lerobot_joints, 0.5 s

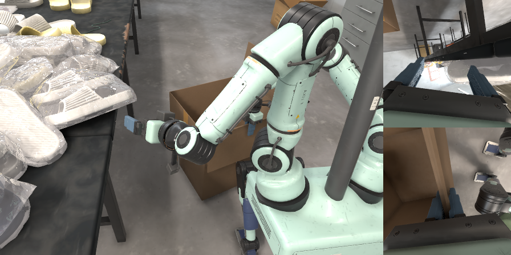R joints -25 54 7 90 -42 46 -50, 337 62 433, -8 -3 -100, -94 -34 9, 14. L joints 59 -26 -51 140 81 69 24, 26 511 784, 80 47 -36, -35 87 36, 94. Torso joints 19. Camera -508 471 1232, 74 -12 -66, -12 -99 4
{"right_j1.pos": -24.7, "right_j2.pos": 54.2, "right_j3.pos": 6.5, "right_j4.pos": 90.2, "right_j5.pos": -42.1, "right_j6.pos": 46.1, "right_j7.pos": -50.0, "right_grip.pos": 15, "left_j1.pos": 58.9, "left_j2.pos": -26.0, "left_j3.pos": -50.5, "left_j4.pos": 139.6, "left_j5.pos": 81.2, "left_j6.pos": 68.5, "left_j7.pos": 24.0, "left_grip.pos": 100, "t1.pos": 19.1}

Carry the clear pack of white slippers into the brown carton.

{"right_j1.pos": -27.3, "right_j2.pos": 51.8, "right_j3.pos": 2.7, "right_j4.pos": 101.0, "right_j5.pos": -46.7, "right_j6.pos": 37.0, "right_j7.pos": -42.5, "right_grip.pos": 0, "left_j1.pos": 58.9, "left_j2.pos": -26.0, "left_j3.pos": -50.6, "left_j4.pos": 139.6, "left_j5.pos": 81.2, "left_j6.pos": 68.6, "left_j7.pos": 24.0, "left_grip.pos": 100, "t1.pos": 19.2}
